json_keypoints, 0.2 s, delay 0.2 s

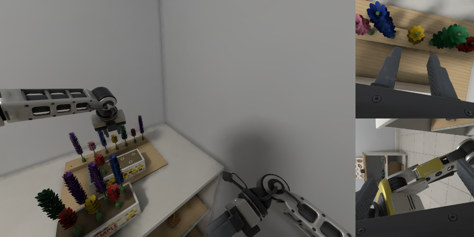R 270 -90 51, -30 85 -43, 50 -24 -83, 110. L 600 283 156, 39 24 -89, 54 -84 0, 37. Base. Camera 132 -2 456, 90 -2 -44, -3 -100 0
{"right": {"points": [306.8, -191.8, 103.0, 238.0, -73.9, 105.5, 302.8, -105.5, -2.7]}, "left": {"points": [553.3, 253.7, 262.4, 615.2, 258.9, 155.8, 584.7, 306.9, 155.7]}, "base": [0.0, 0.0, 0.000]}

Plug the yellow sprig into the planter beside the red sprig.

{"right": {"points": [306.9, -191.7, 103.1, 237.9, -73.9, 105.5, 303.0, -105.4, -2.6]}, "left": {"points": [569.0, 263.6, 238.8, 631.1, 269.6, 132.5, 600.7, 317.7, 132.6]}, "base": [-0.2, -0.1, 0.000]}
